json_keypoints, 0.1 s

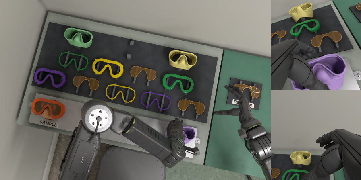R 524 -234 262, 21 71 -67, 98 -20 9, 81, tips 13 -10 103, 18 89 104, 3 90 105, -11 90 102, -24 88 86. L 381 -148 95, -10 -39 -92, -95 -25 21, 81, tips 13 10 103, 18 -89 104, 3 -90 105, -10 -90 102, -23 -88 86. Base. Camera 367 61 1146, 14 2 -99, 21 -98 1
{"right": {"points": [499.6, -319.6, 342.1, 475.3, -223.8, 257.4, 573.5, -244.0, 266.2], "thumb": [12.5, -10.4, 103.3], "index": [17.8, 89.0, 104.3], "middle": [3.3, 89.6, 105.3], "ring": [-10.6, 89.9, 102.2], "little": [-23.6, 87.9, 85.8]}, "left": {"points": [393.1, -101.4, 205.0, 333.7, -160.2, 105.3, 428.8, -135.0, 84.5], "thumb": [12.6, 10.4, 103.2], "index": [17.6, -89.4, 104.1], "middle": [2.9, -90.0, 105.2], "ring": [-10.3, -90.2, 101.7], "little": [-23.3, -88.1, 85.6]}, "base": [0.0, 0.0, 0.000]}

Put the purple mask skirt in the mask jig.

{"right": {"points": [499.4, -319.5, 342.2, 475.2, -223.8, 257.4, 573.3, -244.0, 266.2]}, "left": {"points": [390.6, -100.9, 196.3, 331.3, -159.7, 96.5, 426.5, -134.6, 75.9], "thumb": [12.5, 10.6, 103.7], "index": [17.5, -89.6, 104.4], "middle": [3.0, -89.5, 105.9], "ring": [-10.2, -90.1, 101.8], "little": [-23.3, -88.3, 85.6]}, "base": [0.2, 0.0, 0.000]}
